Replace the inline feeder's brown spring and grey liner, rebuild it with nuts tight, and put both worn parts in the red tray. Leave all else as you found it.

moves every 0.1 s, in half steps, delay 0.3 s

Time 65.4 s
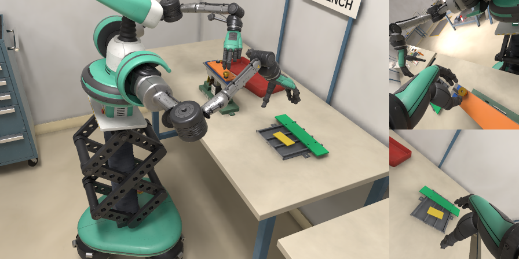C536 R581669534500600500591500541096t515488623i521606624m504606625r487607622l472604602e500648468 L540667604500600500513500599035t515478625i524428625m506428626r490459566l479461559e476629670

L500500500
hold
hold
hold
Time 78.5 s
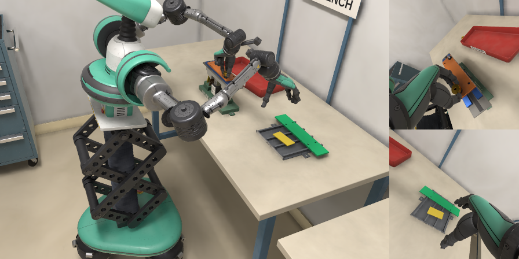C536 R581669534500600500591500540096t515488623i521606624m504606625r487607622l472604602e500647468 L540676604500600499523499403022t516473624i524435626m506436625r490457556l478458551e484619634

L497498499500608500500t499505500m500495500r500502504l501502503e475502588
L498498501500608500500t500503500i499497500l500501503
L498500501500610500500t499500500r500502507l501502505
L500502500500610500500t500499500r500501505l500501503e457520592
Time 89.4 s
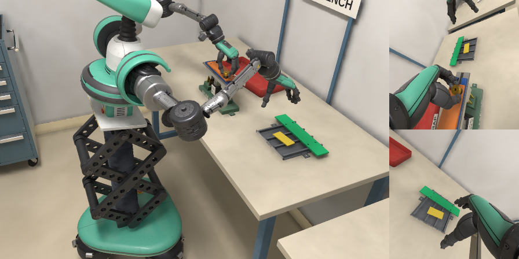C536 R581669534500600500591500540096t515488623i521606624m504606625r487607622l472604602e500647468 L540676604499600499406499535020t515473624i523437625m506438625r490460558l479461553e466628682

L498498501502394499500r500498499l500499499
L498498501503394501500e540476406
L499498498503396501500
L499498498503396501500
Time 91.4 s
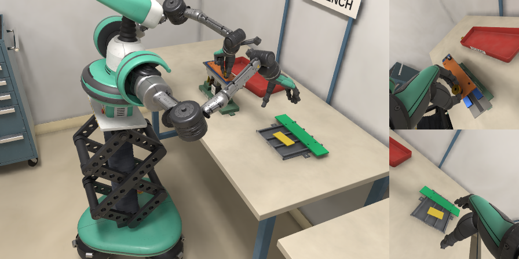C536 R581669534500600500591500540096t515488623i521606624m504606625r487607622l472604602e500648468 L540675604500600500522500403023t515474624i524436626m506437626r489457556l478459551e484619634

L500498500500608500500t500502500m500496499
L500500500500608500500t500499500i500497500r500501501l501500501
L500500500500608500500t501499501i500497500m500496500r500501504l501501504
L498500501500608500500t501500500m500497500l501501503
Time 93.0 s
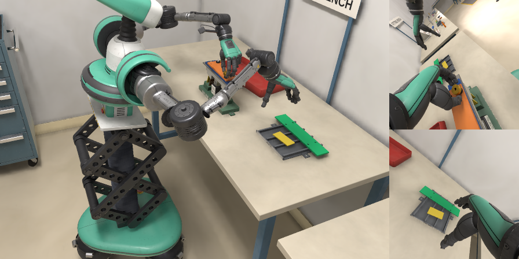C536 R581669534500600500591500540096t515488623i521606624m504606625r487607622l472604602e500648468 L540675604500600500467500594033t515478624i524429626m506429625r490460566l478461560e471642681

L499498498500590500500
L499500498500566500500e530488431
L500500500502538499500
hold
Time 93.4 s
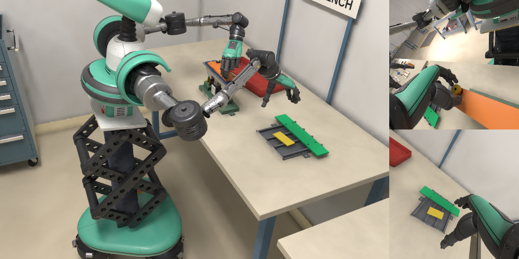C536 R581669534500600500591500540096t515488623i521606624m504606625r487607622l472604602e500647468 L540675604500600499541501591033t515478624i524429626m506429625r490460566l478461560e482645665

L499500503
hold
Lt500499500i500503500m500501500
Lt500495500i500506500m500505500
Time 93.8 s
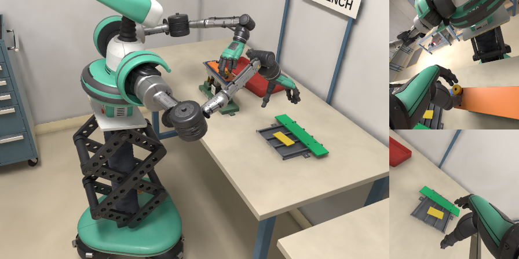C536 R581669534500600500591500541096t515488623i521606624m504606625r487607622l472604602e500648468 L540676603500600499561500579033t515478624i524429626m506429625r490460566l478461560e486643656

Li500506500
L498500501500498500500t500496500i500506499m500505500
L499500503503496501500t500496500i500506500m500505500
L499498503503492501500t500501500i500501500m500505500
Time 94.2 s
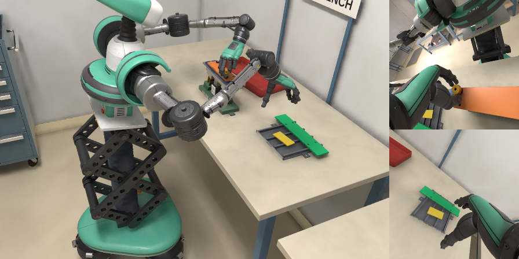C536 R581669534500600500591500540096t515488623i521606624m504606625r487607622l472604602e500648468 L540676604500600500561500579027t515475624i524433626m506432625r490460566l478461560e486643656

L498498501500488500500m500505500
L498500501500478500500t501495499i499504499m500501499
L501500502500466500500t502488497i499506498m500502498r500500497l501500497
L501500502500442500500t502489498i499505499e471502560
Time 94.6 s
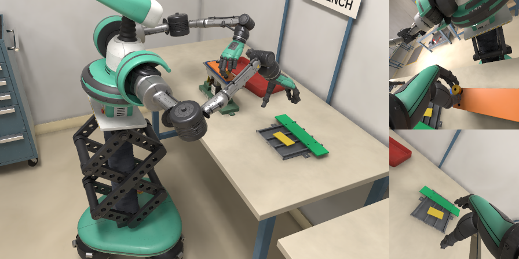C536 R581669534500600500591500540096t515488623i521606624m504606625r487607622l472604602e500648468 L540675604500600501558499582023t514474625i524436626m506436626r490460566l478461560e486643657

L501500502499416498500m500504499r500500497
L499500503499400498500t502491498i499506498m500504499r500500497l501499497
L498500501499394498500t502490498i499507498e442484579
L500500500497394499500t502489497i499508497m500506497r500500497
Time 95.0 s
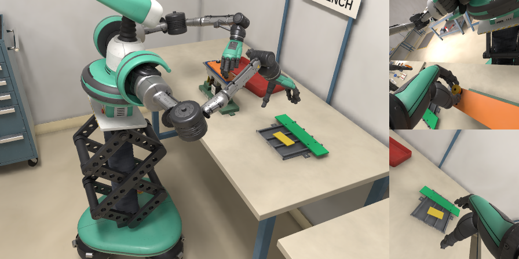C536 R581669534500600500591500540096t515488623i521606624m504606625r487607622l472604602e500648468 L540676604499600501529499596021t514472624i524437626m506436625r490460563l479461557e482644664

L500500500497394499500t502488497r500499497l500500498e451452546
L500500500500394500500m500506498l500500498
L498500501500394500500t503488497r500499497l500500498
L500500500499394498500l500499498
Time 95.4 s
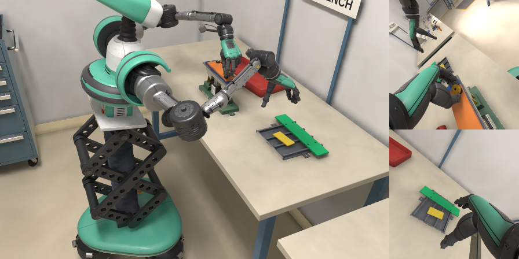C536 R581669534500600500591500540096t515488623i521606624m504606625r487607622l472604602e500648468 L540676604499600500457499590020t514472624i524437625m506436625r490460560l479460555e471641680

L500500500499394498500e500432470
L498500501500394500500
L498498501500394500500r500499499l500499499
L500498500500394500500
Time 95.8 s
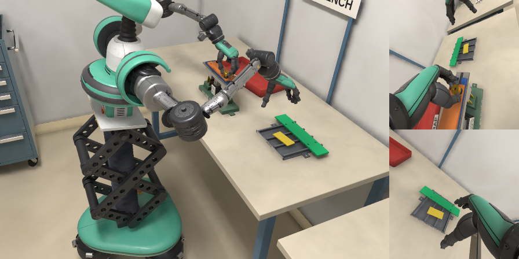C536 R581669534500600500591500540096t515488623i521606624m504606625r487607622l472604602e500648468 L540675604500600500407500537020t514472624i524437625m506436625r490459557l478459552e466628682

L500498500502394499500e538464413
L498498501502394499500r499498499
L498498501500394500500
L500498500500394500500
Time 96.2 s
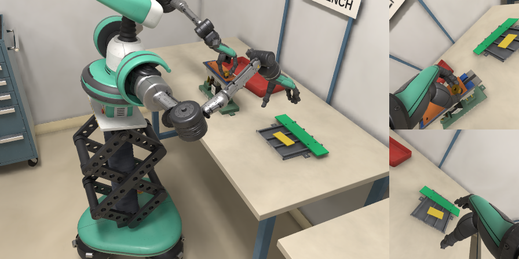C536 R581669534500600500591500540096t515488623i521606624m504606625r487607622l472604602e500648468 L540675604500600499407499464020t515472624i524437625m506437625r490458556l478458551e471618670

L500498500500396500500e541528421
L500498500500396500500
L498498501500396500500e526522425
L498498501500414500500e509496431
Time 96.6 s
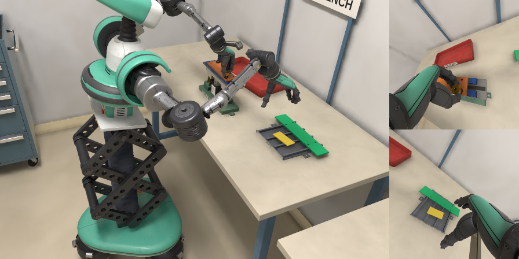C536 R581669534500600500591500540096t515488623i521606624m504606625r487607622l472604602e500648468 L540675604500600499456500410020t515472624i524437625m506437625r489457555l478458551e479616653

L500498500500436500500e500486442
L500498500500464500500
L498498501500486500500
hold
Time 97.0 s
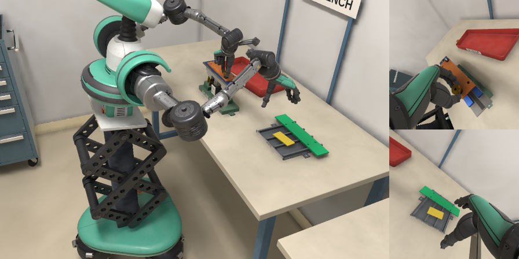C536 R581669534500600500591500540096t515488623i521606624m504606625r487607622l472604602e500648468 L540675604500600500521499402020t515472624i524437625m506437625r489457555l478458551e484620638

hold
L500498500502508499500t502489497i499506498m500504498
L500498500503522501500t501496499i499503499m500502499
L498500501501554502500t500501500i500499500m500499500e499506543
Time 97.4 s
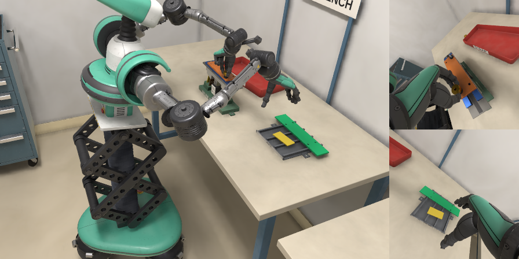C536 R581669534500600500591500540096t515488623i521606624m504606625r487607622l472604602e500647468 L540675604500600499532499405020t515472624i524437625m506437625r489457555l478458551e484619634

L500500500500586500500t499501500i500499500m500499500e494504570
L501498502499604498500t499502500i500499500m500498500
L501498502499610498500t499502500i500498500m500498500e468472580
L498498501500610500500t500504500i500495500m500495500
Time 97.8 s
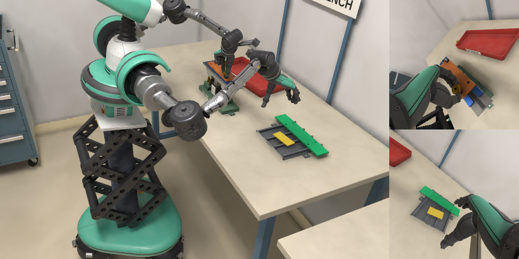C536 R581669533500600500591500540096t515488623i521606624m504606625r487607622l472604602e500647468 L539675604499600500506500400022t516473624i524435625m506436625r489457555l478458551e484619637

L497498499501608502500t500504500i500495500m500495500r500501502l500501501
L498498501500608500500t500502500r500502506l501502505
L499502503500608500500i499498500r500502504l501502504
L501502502498608501500r500502506l501501506e461534585
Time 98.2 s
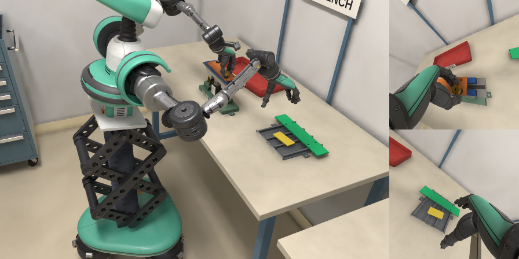C536 R581669534500600500591500540096t515488623i521606624m504606625r487607622l472604602e500648468 L540675604500600500434500425029t515476624i524432625m506432625r489457555l478458551e478616654

L500502500499608503500r500501505
L500500500498608501500r500501505l500501504
L500502500498608501500r500500502l500500502e481556547
L503502501498606501500r500500501
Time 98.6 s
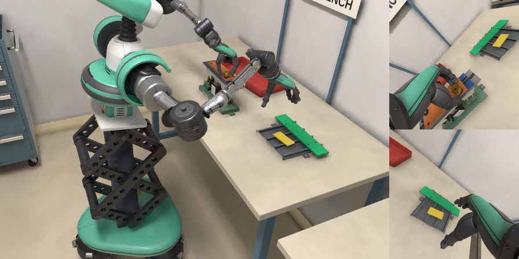C536 R581669534500600500591500541096t515488623i521606624m504606625r487607622l472604602e500648468 L540675604500600500400500492033t515478624i524429625m507430625r490460562l478460557e470621673

L503500501498604501500
L503500501499606503500l501500500
L502500499499608503500
L499500498498610501500e550542452
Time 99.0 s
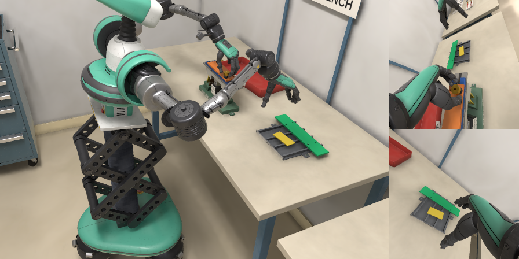C536 R581669534500600500591500540096t515488623i521606624m504606625r487607622l472604602e500647468 L539675604500600501423500563033t515478624i523429625m507430625r490460565l478461559e466631683

L499500498498610501500
L499500498500610500500e559506417
L499500498500608500500
L500498500500588500500e543486414
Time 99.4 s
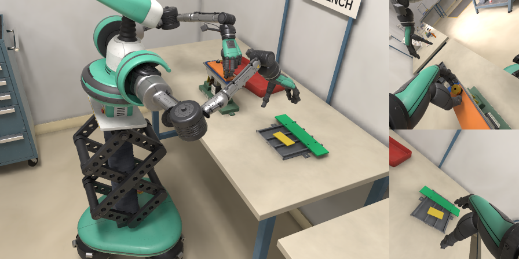C536 R581669534500600500591500540096t515488623i521606624m504606625r487607622l472604602e500648468 L540675604500600500488500599033t515478624i523429625m507430625r490460566l479461559e473643678

L500500500500564500500
L500500500502534499500
L498500501
L499500503502502499500
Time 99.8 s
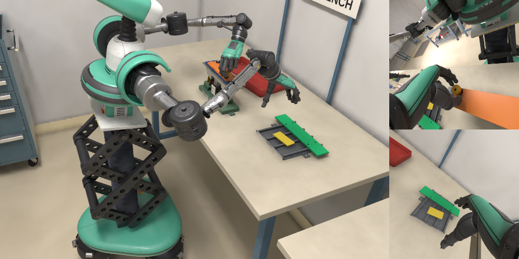C536 R581669534500600500591500540096t515488623i521606624m504606625r487607622l472604602e500647468 L540675604499600499553501585033t515478624i523429625m507430625r490460566l479461559e484643661

hold
hold
hold
hold
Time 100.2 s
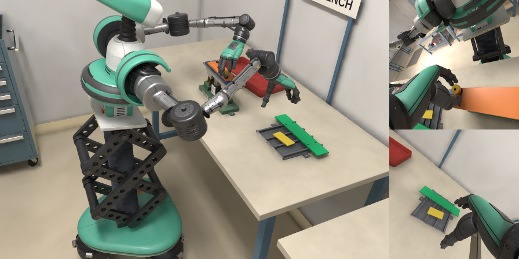C536 R581669534500600500591500541096t515488623i521606624m504606625r487607622l472604602e500647468 L540675604500600499561501579033t515478624i523429625m506430625r490460566l479461559e486642656

Lt500495500i500505500m500505500
L500498500502498499500
Lt500495500i500505500m500505500
L499500498502496499500t500496500i500505500m500505500
L499500498500492500500t500496500i500505500m500505500
L500500500500486500500t500499500i500501500m500501500
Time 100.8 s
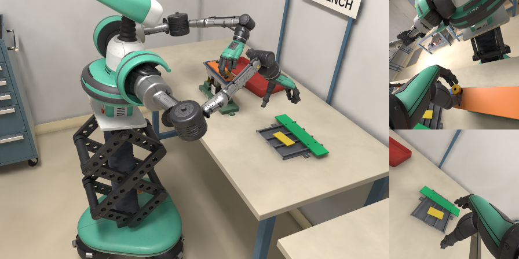C536 R581669534500600500591500540096t515488623i521606624m504606625r487607622l472604602e500647468 L540675604500600500561500579026t515474624i523433625m506433625r490460566l479461559e486642656

L500500500500476500500t500494498i500501499m500501499
L501500502500462500500t501488497i499504498m500503498r500500497l500500497
L500500500500436500500t502486496i499506498m499505497e468500565
L500500500500412500500r500500497l501500497
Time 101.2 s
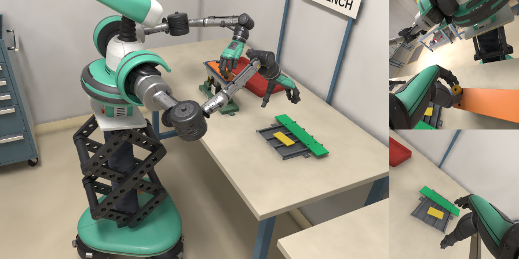C536 R581669534500600500591500540096t515488623i521606624m504606625r487607622l472604602e500647468 L540675604500600501556500583022t515473625i524436626m507436626r490460566l479461559e485642658

L498498501497398499500i499507498m499506498r500500497l501499498
L498498501497394499500l501499498e444476574
L499500498500394500500r500500497l500500498
L499500498500396500500t503488497r500499497l500500498
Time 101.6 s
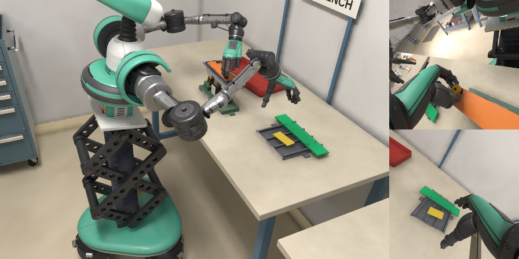C536 R581669534500600500591500541096t515488623i521606624m504606625r487607622l472604602e500648468 L540676604499600502517499599020t514471624i524436625m506436624r490460563l479461557e479643669

L499500498499396498500e463436520
L499500498497398499500r500499498l500499498
L499500498500398500500
L500500500500396500500e503430461
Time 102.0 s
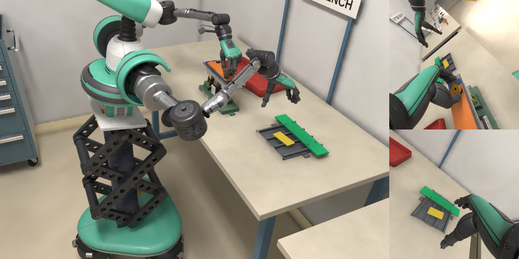C536 R581669534500600500591500540096t515488623i521606624m504606625r487607622l472604602e500647468 L540675604499600501446499584020t514471624i524436625m506437625r490460559l479460554e469636682

L500500500500394500500t503487497r500499499l500499499
L500498500502392499500
L500500500502392499500e535452415
L500500500502394499500r500499499l500500499
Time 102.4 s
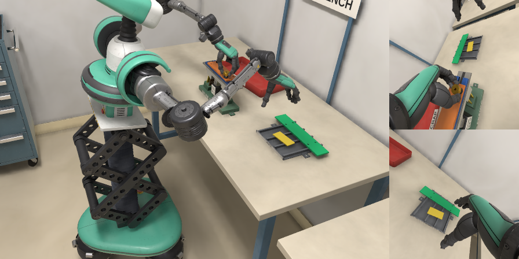C536 R581669534500600500591500540096t515488623i521606624m504606625r487607622l472604602e500648468 L540675604499600499404499527020t514471624i524436625m506437625r490459557l478459552e465622679

L500498500502394499500
L500500500503392501500e541492402
L502498499501392502500e543514409
L501498497501394502500e551550426
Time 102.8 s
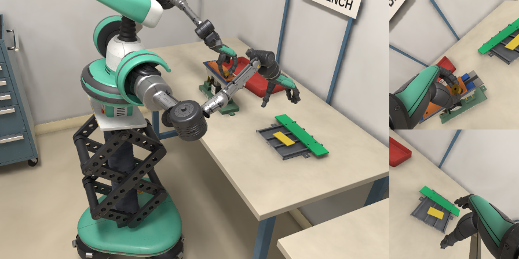C536 R581669534500600500591500540096t515488623i521606624m504606625r487607622l472604602e500647468 L539675604500600498411500454020t514471624i524436625m506437625r490458557l478458551e471612664

L499498498501394502500
L500500500501396502500e531536427
L497500499501414502500e513508431
L497498499501436502500e503494444
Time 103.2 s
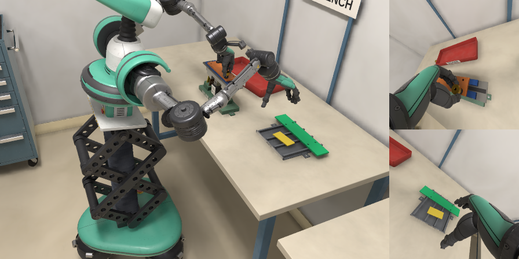C536 R581669534500600500591500540096t515488623i521606624m504606625r487607622l472604602e500648468 L540675604501600499466499406020t514471624i524436625m506437625r490457556l478458551e480616648

L499498498501464502500
L500498500
hold
Lt504487496m501505498
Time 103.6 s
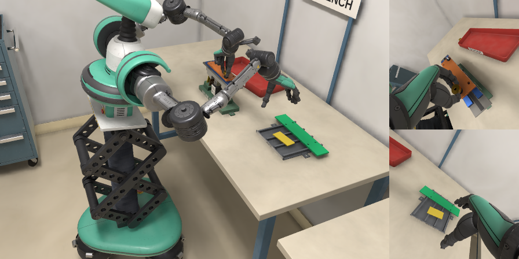C536 R581669534500600500591500540096t515488623i521606624m504606625r487607622l472604602e500648468 L540675604501600500526499403020t514471624i524436625m506437625r490457556l478458551e484619635

Lt503490498i499505499m501504499
L498500501501506502500t501496499i499502499m500502499
L498500501501518502500t500501500i500499500m499500500
L498500501501550502500m499499500e499504539
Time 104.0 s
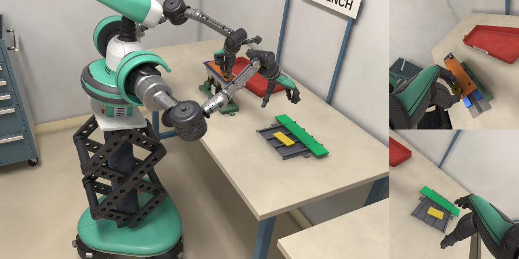C536 R581669534500600500591500540096t515488623i521606624m504606625r487607622l472604602e500648468 L540675604501600500532500405020t515471624i524436625m506437625r490457556l478458551e484619633

L500500500500584500500t499501500i500498500m500498500e495504568
L501500502500604500500t499502500i500498500m500497500e488502583
L498498501500608500500t499505500i500495500m500494500r500500501l500500501
L498498501500608500500t500504500i500496500r500500503l501501504
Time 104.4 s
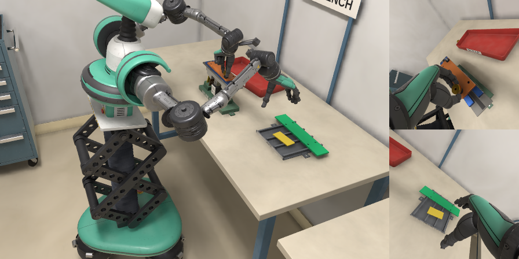C536 R581669533500600500591500540096t515488623i521606624m504606625r487607622l472604602e500648468 L539675604499600500508500400023t515473624i524434625m505436625r490457556l478458551e483619637

L500498500500608500500r500501504l500501503
L498500501500608500500m501499500r500502507l501502505
L498500501500608500500t501500500l500500503
L500500500500608500500r499499503l500500503
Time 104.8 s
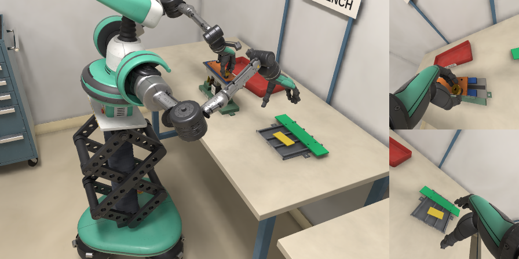C536 R581669534500600500591500540096t515488623i521606624m504606625r487607622l472604602e500648468 L540675604500600500436500423032t514477624i524430625m505430625r490458558l478459553e479618654

L500502500499608503500r500500502l500500502
L500502500499608503500r500500502e467546566
L501502502498608501500
L503500501498606501500r500501501l501500501
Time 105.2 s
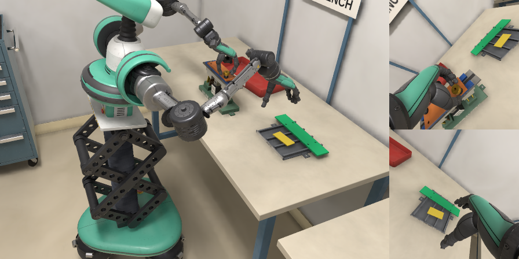C536 R581669534500600500591500540096t515488623i521606624m504606625r487607622l472604602e500648468 L539675604500600501401501490033t515478624i524430625m506430625r490459564l478460557e472623672

L500500500499604503500
L502500499499606503500
L502502499498608501500l500501501e533550475
L500500500498610501500
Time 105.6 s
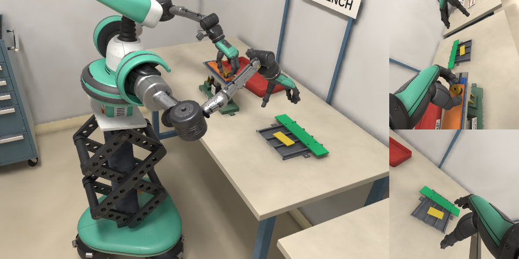C536 R581669534500600500591500540096t515488623i521606624m504606625r487607622l472604602e500648468 L539675604501600501421500561033t515477624i524429625m506430625r490460566l479460559e467633683

L500498500498610501500
L499500498500610500500e558508419
L499502498500608500500
L499498498500590500500e545484413
